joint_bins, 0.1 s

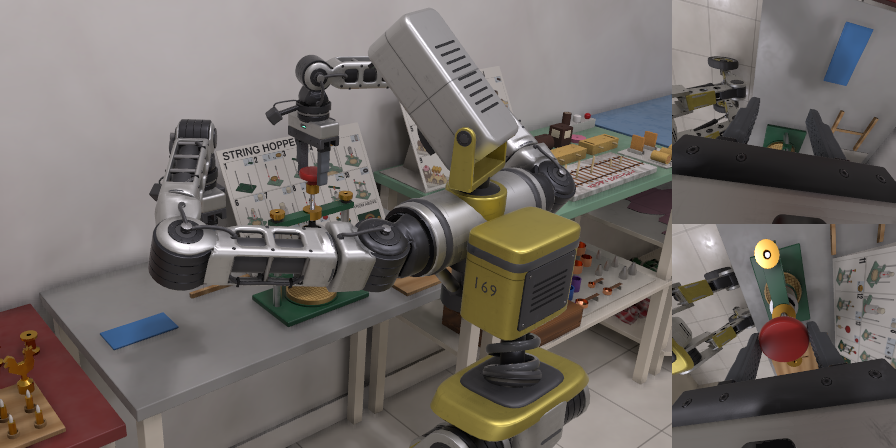R joints 124 3 -101 74 -55 92 -19, 423 42 295, 0 0 -100, 100 -5 0, 56. L joints 112 70 -92 109 103 -105 -53, 384 332 231, 0 0 -100, 100 -6 0, 59. Torso joints 324. Base. Camera -699 970 854, 68 -60 -42, -65 -76 3

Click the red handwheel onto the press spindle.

128 128 128 128 128 128 128 176 128 128 128 128 128 128 128 136 128 128 128 128
